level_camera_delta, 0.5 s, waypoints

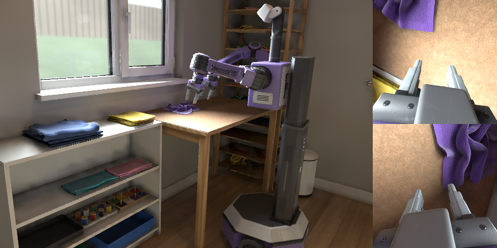R 145 343 2096, -26 95 16, -81 -30 50, 50. L 42 343 1921, -26 95 15, 83 30 -47, 50. Base. Camera 1243, 1 25 97, 100 -3 0

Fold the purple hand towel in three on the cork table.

R457574581485509477500 L470573593487491477500 B500500500
